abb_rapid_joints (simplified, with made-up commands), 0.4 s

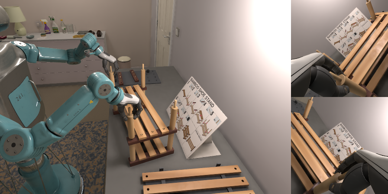R joints 73 31 -36 76 57 -84 1, 631 -234 313, 1 3 -100, 90 43 2, 19, tips 16 28 125, 21 63 125, 4 62 125. L joints 68 36 -42 107 46 -98 43, 548 196 313, 1 -2 -100, -100 6 -1, 17, tips 16 -30 124, 21 -65 125, 4 -60 125. Torso joints 336. Base. Camera 609 -775 767, 13 82 -55, 99 -15 0
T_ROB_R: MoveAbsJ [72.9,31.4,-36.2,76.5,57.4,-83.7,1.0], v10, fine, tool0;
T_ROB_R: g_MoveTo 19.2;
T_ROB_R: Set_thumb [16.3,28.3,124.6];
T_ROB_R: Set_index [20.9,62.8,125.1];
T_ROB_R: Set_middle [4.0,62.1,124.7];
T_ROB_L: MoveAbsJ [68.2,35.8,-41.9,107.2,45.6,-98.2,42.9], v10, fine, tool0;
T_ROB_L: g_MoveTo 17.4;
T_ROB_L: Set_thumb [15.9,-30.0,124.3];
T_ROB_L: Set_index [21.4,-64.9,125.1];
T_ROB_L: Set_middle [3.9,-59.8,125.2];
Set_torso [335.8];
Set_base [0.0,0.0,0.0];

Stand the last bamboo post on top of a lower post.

T_ROB_R: MoveAbsJ [72.9,31.4,-36.2,76.6,57.5,-84.0,1.2], v10, fine, tool0;
T_ROB_R: g_MoveTo 25.4;
T_ROB_R: Set_thumb [16.2,24.2,124.8];
T_ROB_R: Set_index [20.3,65.6,125.2];
T_ROB_R: Set_middle [3.9,65.6,124.9];
T_ROB_L: MoveAbsJ [68.2,35.9,-41.8,107.4,45.7,-98.4,43.0], v10, fine, tool0;
T_ROB_L: g_MoveTo 22.9;
T_ROB_L: Set_thumb [15.7,-27.0,124.5];
T_ROB_L: Set_index [21.3,-68.7,125.4];
T_ROB_L: Set_middle [3.8,-63.2,125.5];
Set_base [0.1,0.1,0.0];
